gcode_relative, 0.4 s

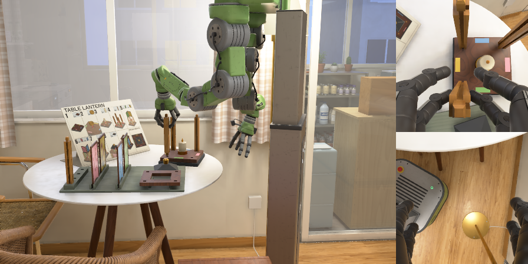R 158 -364 767, 30 18 -94, 52 -86 0, 126, tips 18 -74 147, 18 74 147, -18 74 147, -18 -74 147. L 459 -171 924, 7 -41 -91, -99 -10 -3, 31, tips 18 23 147, 18 -23 147, -18 -18 146, -18 16 146. Base. Camera -265 1619 1295, 30 -93 -21, -95 -30 0

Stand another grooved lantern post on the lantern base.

T2 G91 G1 X-1.0 Y-0.4 Z-6.1 A0.0 B0.0 C0.0 S30.6
